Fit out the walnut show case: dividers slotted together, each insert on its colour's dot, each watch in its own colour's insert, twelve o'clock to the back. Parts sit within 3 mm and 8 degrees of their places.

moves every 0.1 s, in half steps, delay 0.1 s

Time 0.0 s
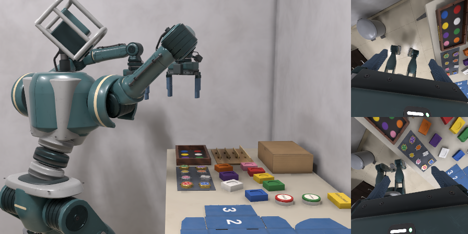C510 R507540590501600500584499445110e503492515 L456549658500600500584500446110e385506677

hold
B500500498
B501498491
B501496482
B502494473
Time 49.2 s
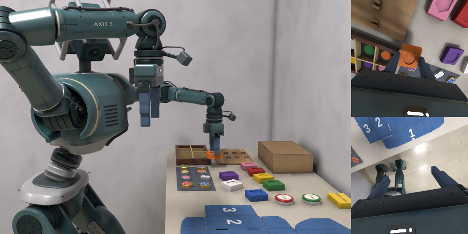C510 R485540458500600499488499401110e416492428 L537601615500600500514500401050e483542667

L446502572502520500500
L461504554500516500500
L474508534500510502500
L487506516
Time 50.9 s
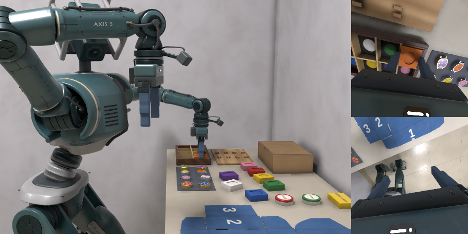C510 R485540457500600499488499401110e416492428 L527608628499600500502500400050e470543674

L500500500500500500506
hold
hold
L502498498500500500503
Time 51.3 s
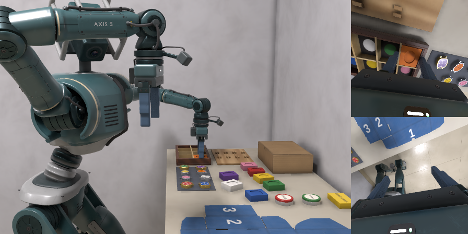C510 R485540457500600499488499401110e416492428 L527608628499600500502500400056e470543674

L513486494
L529474486
L557478473500498500500e555494472
L584490459e578494456
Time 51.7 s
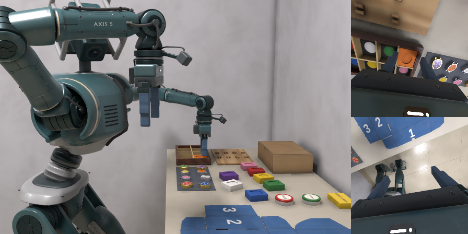C510 R485540458500600499488499401110e416492428 L534604625499600500502500400059e477543671

L595496453
L597500451500498498500
L597500451
L597502453
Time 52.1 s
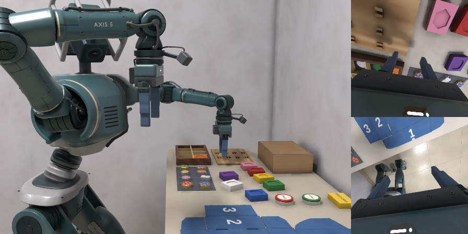C510 R485540458500600499488499401110e416493429 L556604614499600500503500400059e495543657

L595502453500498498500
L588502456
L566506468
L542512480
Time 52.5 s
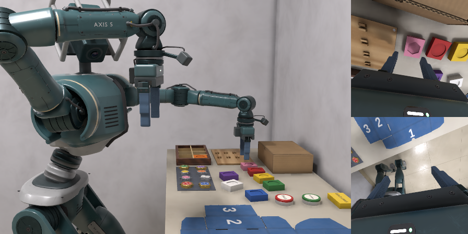C510 R485540457500600499488499401110e416493429 L573604606499600500504500400059e506544643

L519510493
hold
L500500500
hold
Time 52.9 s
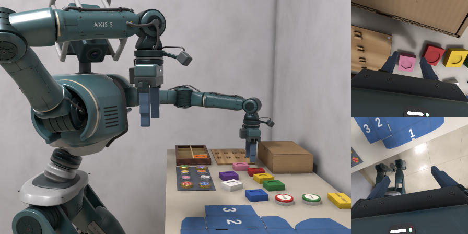C510 R485540458500600499488499401110e416493429 L576605604500600500504500400059e509545636

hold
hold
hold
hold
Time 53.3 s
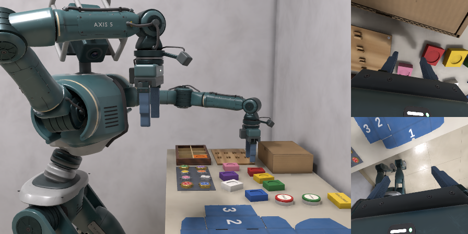C510 R485540458500600499488499401110e416493428 L576606604500600500504500400059e509545636

L484500499e491490517
L464500500500498500500e482494534
L447498502e474498546
L441500501500496500500e472500546
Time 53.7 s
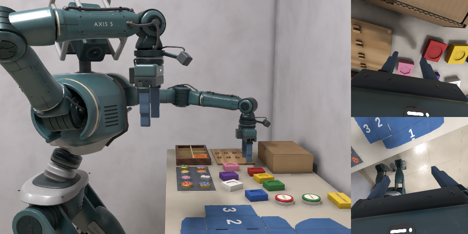C510 R485539457500600499488499401110e416492428 L571605604500600500505500400059e507544640

L447500500e475496539
L464498498e484496524
L480502499
hold
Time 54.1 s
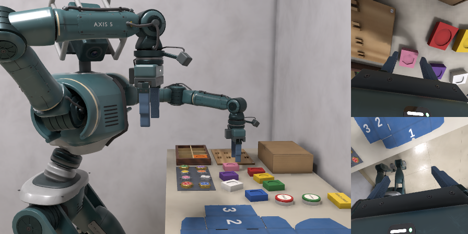C510 R485540457500600499488499401110e416492428 L561605604500600500507500400059e502544648

hold
hold
hold
L490506500
L480512499
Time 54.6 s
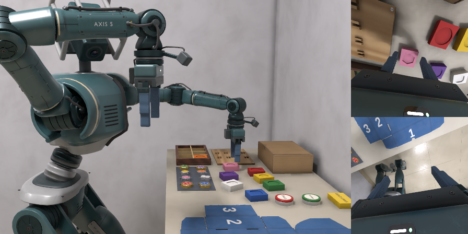C510 R485540457500600499488499401110e416492428 L560606604500600500507500400059e501544649

L478520500
L484524499
L492522499
L498516500
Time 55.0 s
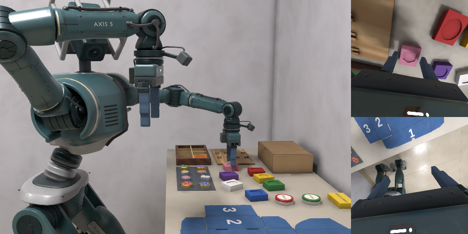C510 R485540458500600499488499401110e416492428 L557610604500600500507500400059e500546651

L500508500
L500502500
L500500500
L500500500498500500487
hold
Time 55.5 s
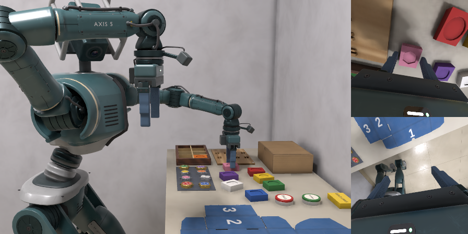C510 R485540457500600499488499401110e416492428 L556612604500600500507500400059e500547651

L500500500500500500500
hold
L498488502
L495464503500500500495
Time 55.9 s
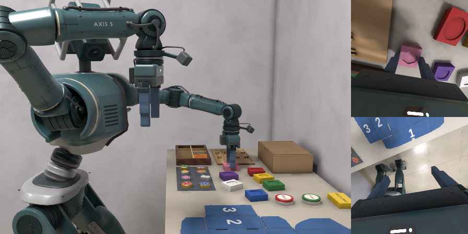C510 R485540457500600499488499401110e416492428 L556612604500600500507500400050e500547651

L475450514500502500500
L444452531
L420466544500502500500
L409486550
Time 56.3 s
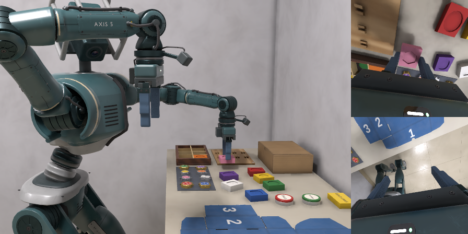C510 R485540457500600499488499401110e416492428 L550603607500600500506500400050e495543657

L405498551500502502500
L402502553502504502500
L403502551
L407502550500502502500
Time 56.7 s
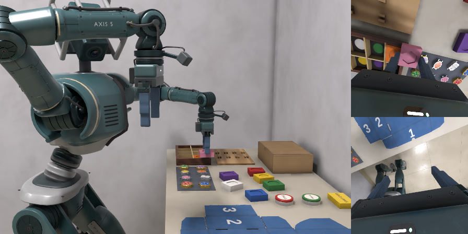C510 R485540458500600499488499401110e416492428 L530601618501600500504500400050e477542671

L422504542500502502500
L445508529
L469508517500502500500
L487506508
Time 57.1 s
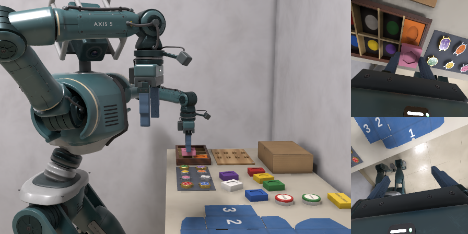C510 R485540458500600499488499401110e416492428 L512602627500600500502500400050e457540678

L498502502
hold
hold
hold
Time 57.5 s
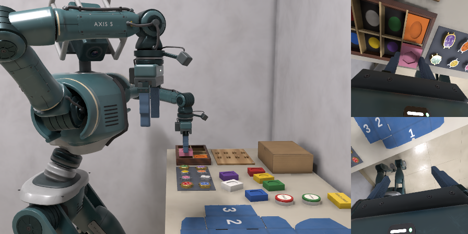C510 R485540457500600499488499401110e416492428 L511602628501600500502500400050e457540678

L500508500500500502500
L500518498
L500524498
L500524500
L500518500
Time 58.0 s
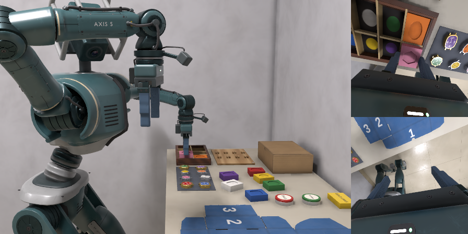C510 R485540457500600499488499401110e416492428 L511606627500600500502500400050e458541678

L500510500
L500506500
hold
hold
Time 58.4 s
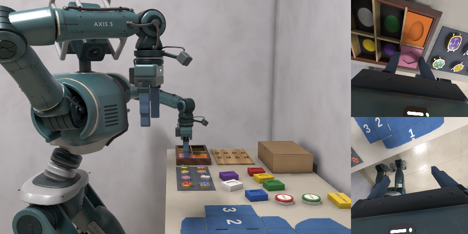C510 R485540457500600499488499401110e416492428 L512608627500600500502500400050e458541678

L500500500500500500510
L500500500500500500507
hold
hold
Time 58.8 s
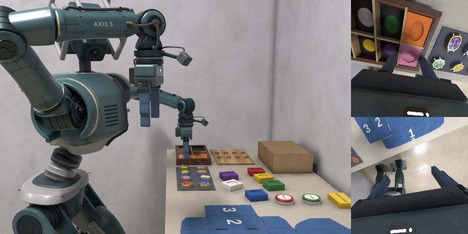C510 R485540457500600499488499401110e416492428 L512608628500600500502500400058e458541678

L503492492
L511478484500498500500
L528476464500494500503
Re500500502 L546486439500492500500e579502472
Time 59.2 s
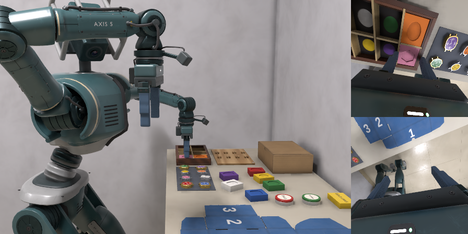C510 R485540458500600499488499401110e416492428 L513605625500600500503500400057e463542677

L560494421500492500500
L564496415500492500500
L563500413500490500500
L563500413500490500500
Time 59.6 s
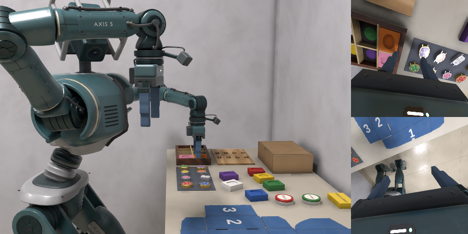C510 R485540458500600499488499401110e416492428 L526604608499600500509500400060e485543665

L562500415498490500500
L562500415498490498500
L560500415500492498500e565500423
L560500417500492498500e560500417
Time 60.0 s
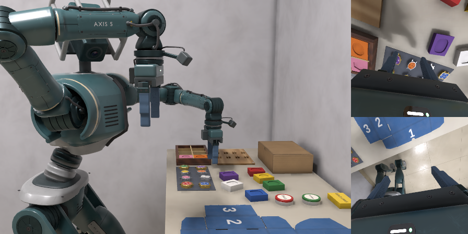C510 R485540458500600499488499401110e416492428 L539604591499600500516500401060e498544653

L552502431500492500500e544504430
L534508453498494500500e528504450
L518512477
L508504491
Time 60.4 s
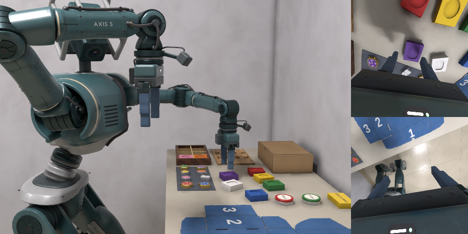C510 R485540457500600499488499401110e416492428 L550605576499600500522500402060e509545637

L502500498500500498500
hold
hold
hold
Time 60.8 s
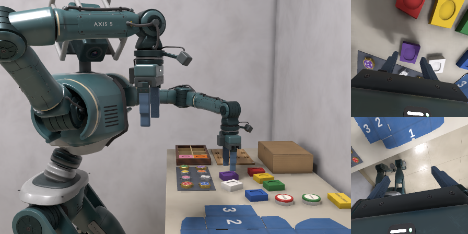C510 R485540458500600499488499401110e416492428 L551606575500600500522500402060e509545637

hold
L500510500
L500518500
L500524502
L500524500
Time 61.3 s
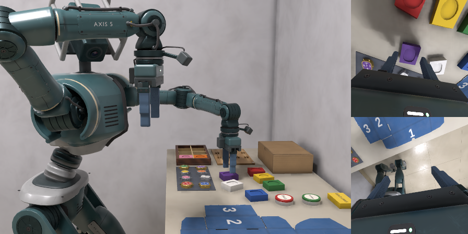C510 R485540457500600499488499401110e416492428 L550609575500600500522500402060e509546637

L500518500
L500512500
hold
hold
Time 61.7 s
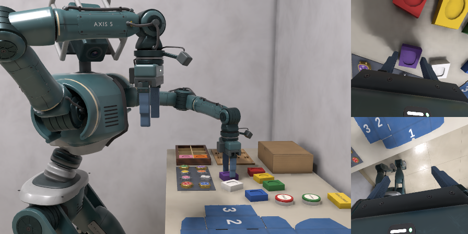C510 R485540458500600499488499401110e416492428 L551612575500600500522500402060e509548637

L500500500500500500486
hold
hold
hold
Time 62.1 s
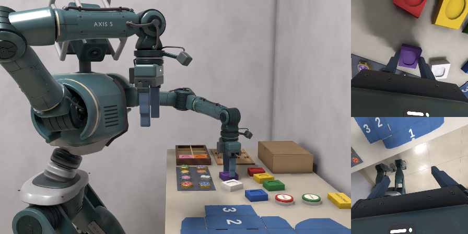C510 R485540458500600499488499401110e416492428 L551612575500600500522500402050e509548637

L498496500
L498480502500502500494
L494460509
L483452532500504500500
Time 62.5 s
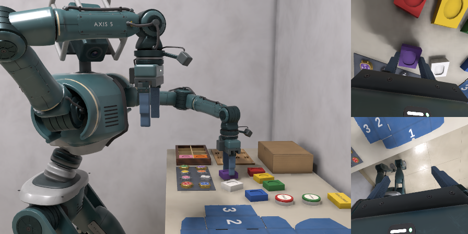C510 R485540457500600499488499401110e416492428 L550607576500600500521500402050e508546638

L469454556500506500500
L458472574500506502500
L452490581500508502500e445486576
L452498583500508500500
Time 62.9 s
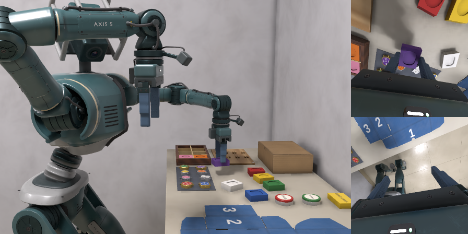C510 R485540458500600499488499401110e416492428 L543601589500600500517500401050e502543648

L450500585502506500500
L450500585502506502500
L452500585500508502500
L452500585500508500500
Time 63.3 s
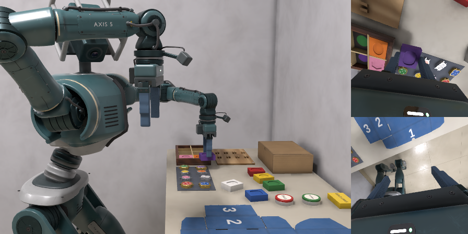C510 R485540457500600499488499401110e416492429 L530601609500600500511500401050e483542667

L450502585502506500500
L450502585502506502500
L452500585500508502500
L454500582500508500500
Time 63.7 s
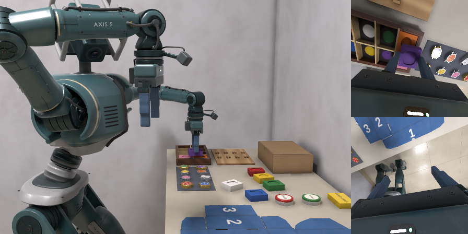C510 R485540457500600499488499401110e416492429 L519601628500600500505500400050e462541677

L458502574500506500500
L469504556
L480508535502502500500
L491506517502502500500
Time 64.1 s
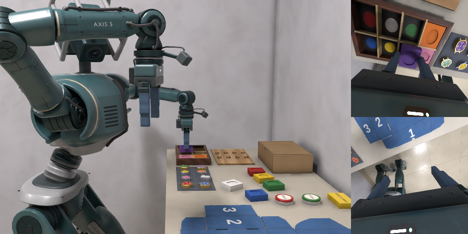C510 R485540458500600499488499401110e416492429 L512602641500600500502500400050e448540680

L497502504
hold
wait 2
L500510500
L502518500
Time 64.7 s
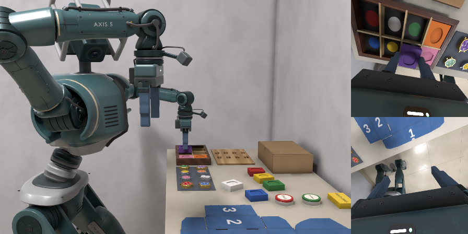C510 R485540458500600499488499401110e416492429 L511602641500600500502500400050e448540680

L502522500
L500524500
L500518500
L500512500
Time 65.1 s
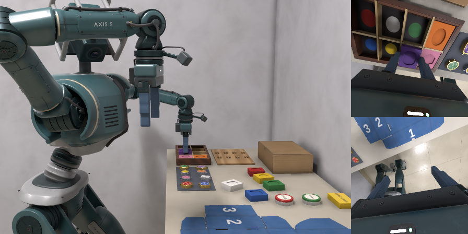C510 R485540458500600499488499401110e416492429 L511607641500600500502500400050e449540680

hold
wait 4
L500502500500498500510
L500502500500500500506
hold
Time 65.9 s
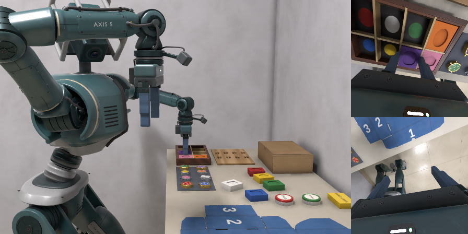C510 R485540457500600499488499401110e416492429 L511608641500600500502500400050e449540680

hold
hold
hold
L502498498500500500504
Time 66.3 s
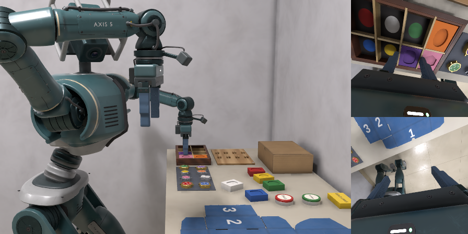C510 R485540458500600499488499401110e416492429 L511608641500600500502500400056e449540680

L510486491
L523474481
L547478461
L568490444
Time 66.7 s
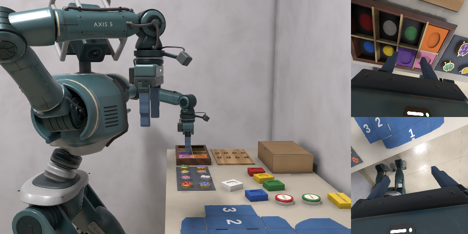C510 R485540458500600499488499401110e416492429 L517604637500600500502500400060e456541679

L579498436e602504470
L580500434e602498460
L580498434e595502453
L582500432e590506448
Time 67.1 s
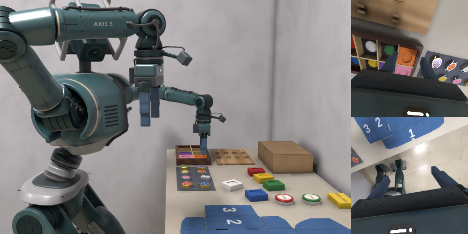C510 R485540457500600499488499401110e416492428 L535604623500600500502500400060e478542670

L582500432
L580500434
L580500434
L580500434
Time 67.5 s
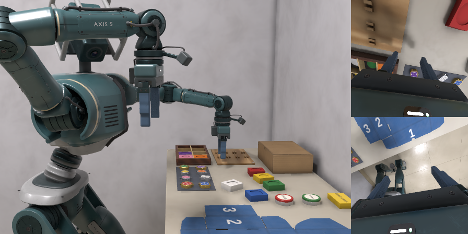C510 R485540458500600499488499401110e416492428 L553604608499600500502500400060e496543656

L582500434
L582500434
L577500436e552498407
L572500441498502498500e543494408
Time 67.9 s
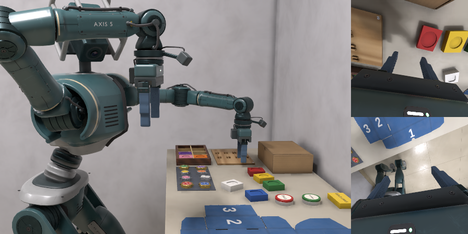C510 R485540458500600499488499401110e416492429 L570604594499600500502500400060e509544636

L556504456e528504426
L534510475e516506452
L516510490
hold
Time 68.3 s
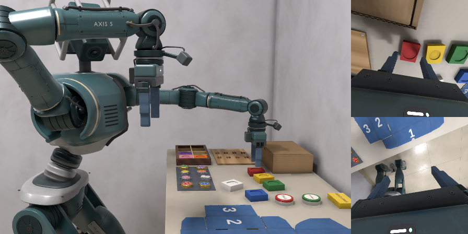C510 R485540457500600499488499401110e416492428 L579606587500600500501500400060e514545624

hold
hold
hold
hold
L500510502
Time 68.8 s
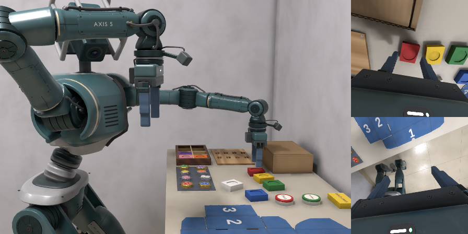C510 R485540457500600499488499401110e416492428 L579605587500600500501500400060e514544624

L501518504
L502522502
L500522500
L500520500
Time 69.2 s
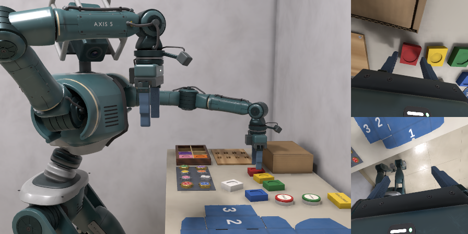C510 R485540458500600499488499401110e416492428 L579609587500600500501500400060e514547624

L500512500
L500506500
hold
L500500500
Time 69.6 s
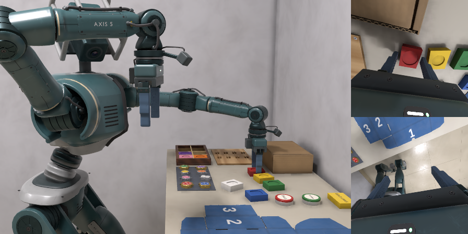C510 R485540457500600499488499401110e416492428 L579612587500600500501500400060e514548623

L500500500500500500486
hold
hold
hold
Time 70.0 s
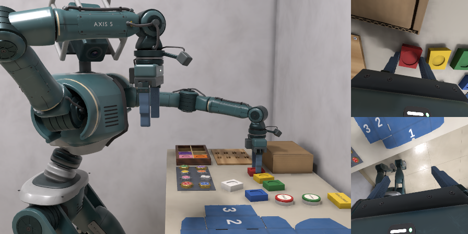C510 R485540458500600499488499401110e416492428 L579612587500600500501500400050e514548623

L500496500
L497476504500500500494
L492454513
L475450539
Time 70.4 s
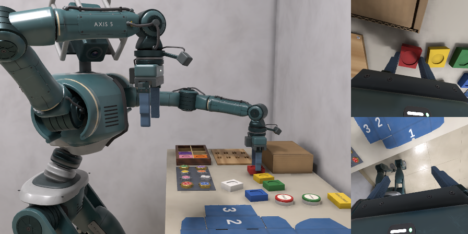C510 R485540457500600499488499401110e416492428 L579608588500600500501500400050e514547624

L459460564
L450476583
L445492588e451488591
L443500590
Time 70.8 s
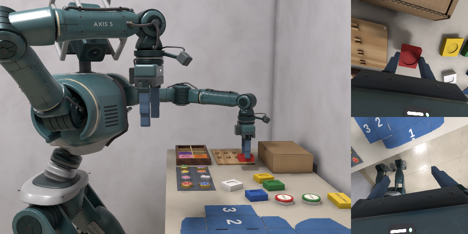C510 R485540458500600499488499401110e416492428 L569601603501600500501500400050e507543640

L442500592
L442500592
L445500590
L445500590502498502500
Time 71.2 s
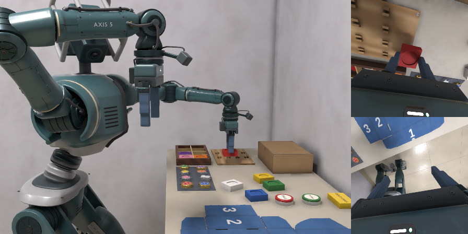C510 R485540458500600499488499401110e416493429 L555601625501600500501500400050e490542662

L443500590
L443500590
L445500590e424490542
L444500592
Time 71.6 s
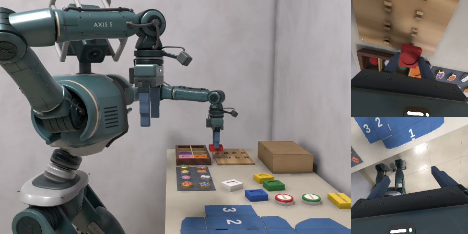C510 R485540458500600499488499401110e416493429 L544601642500600500502500400050e477542670

L443500590
L445502588
L450502583500500500500
L461504563
